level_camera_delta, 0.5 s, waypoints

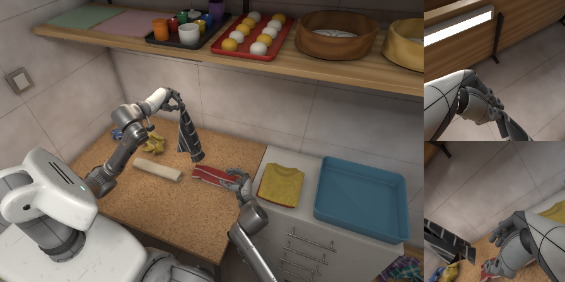R 11 816 639, -73 30 61, 64 0 77, 35, tips 14 25 134, 26 76 135, 7 76 135, -11 43 71. L -157 600 836, 52 69 50, -44 72 -54, 0, tips 17 -41 136, 26 -52 135, 6 -51 135, -11 -47 60. Base. Camera 1806, -4 69 72, 100 5 0

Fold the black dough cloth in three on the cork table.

R499500500500500500499t500499500i500500500r500500499 L514504426482495514500t503477492i497509497m500508496r500501500 B500500500
